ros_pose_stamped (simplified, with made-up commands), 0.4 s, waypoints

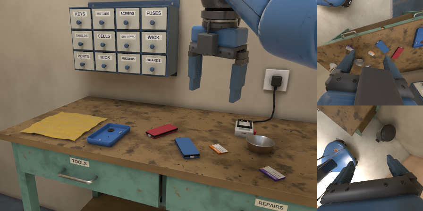R 555 -3 225, 12 7 -99, 95 -31 10, 94. L 362 533 200, 12 7 -99, 6 100 7, 85. Camera -75 308 314, 72 62 -30, 65 -76 1
right_pose: {position: {x: 0.5553, y: -0.0027, z: 0.2255}, orientation: {x: 0.807, y: 0.587, z: 0.070, w: 0.010}}
right_gripper: {position: 0.0940}
left_pose: {position: {x: 0.3623, y: 0.5334, z: 0.2004}, orientation: {x: 0.034, y: 0.997, z: 0.035, w: 0.057}}
left_gripper: {position: 0.0850}

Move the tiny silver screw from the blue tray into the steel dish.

right_pose: {position: {x: 0.5552, y: -0.0024, z: 0.2259}, orientation: {x: 0.807, y: 0.587, z: 0.070, w: 0.010}}
left_pose: {position: {x: 0.3535, y: 0.6049, z: 0.2004}, orientation: {x: 0.272, y: 0.956, z: 0.094, w: 0.057}}
left_gripper: {position: 0.0649}
